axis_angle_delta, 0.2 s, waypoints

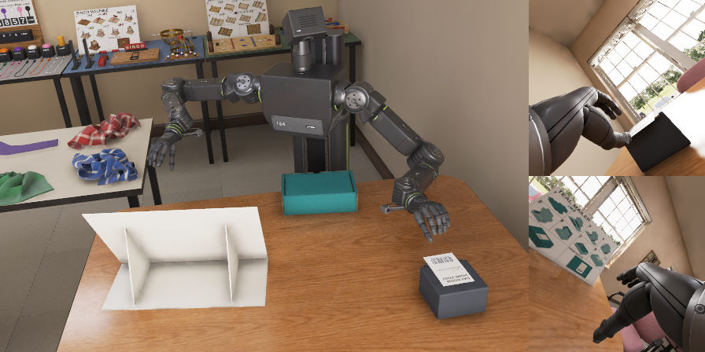R 529 -298 901, 57 8 -82, 81 11 58, 81, tips 12 -10 103, 18 88 105, 3 90 105, -11 91 102, -23 86 87. L 581 556 859, 69 49 -53, -42 -32 -85, 32, tips 13 -17 104, 18 -61 105, 3 -62 105, -11 -62 102, -23 -63 92. Base. Camera 1763 707 1666, -78 -41 -47, -42 90 -8

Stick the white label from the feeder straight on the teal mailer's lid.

right position: 0.0 0.0 0.0; rotation: 0.94 -0.33 0.03 0.1; thumb: 0.0 0.0 0.1; index: 0.0 0.0 0.0; middle: 0.0 0.0 0.0; ring: 0.0 0.0 0.0; little: -0.1 0.2 -0.1
left position: 1.6 1.1 -2.1; rotation: 0.70 -0.71 0.02 3.7; gripper: 3.2; thumb: 0.0 0.0 0.0; index: 0.0 0.0 0.0; middle: 0.0 0.1 0.0
base: 0.0 0.0 0.0
